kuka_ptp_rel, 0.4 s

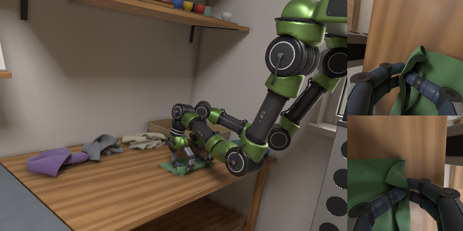R joints -31 18 88 -4 -102 -149, 439 28 22, -56 0 -83, -83 2 56, 0, tips 0 -6 141, 12 9 144, -12 9 145. L joints -8 9 101 -9 -106 -165, 439 177 21, -56 0 -83, 81 21 -55, 0, tips 0 6 141, 12 -9 144, -12 -9 145. Torso joints 588. Base. Camera -283 1156 533, 63 -74 -23, -74 -66 13

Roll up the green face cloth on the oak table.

R: PTP_REL {A1 0.57, A2 1.44, A3 -1.36, A4 0.43, A5 -0.48, A6 -0.48}
L: PTP_REL {A1 0.13, A2 1.92, A3 -1.48, A4 -0.02, A5 -0.99, A6 -0.27}
